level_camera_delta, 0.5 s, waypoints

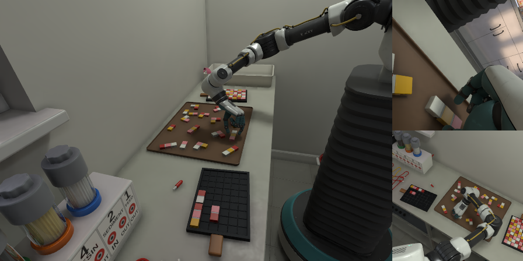R 130 494 759, -8 95 -31, 95 -2 -32, 20, tips 15 22 124, 15 71 125, 6 43 74, -10 40 66, -22 39 59. Base. Camera 526, -4 53 85, 100 7 0

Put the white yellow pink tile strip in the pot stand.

R500513500500500500499t500500500i500500500m500500499r500500500l500500500 B500500500
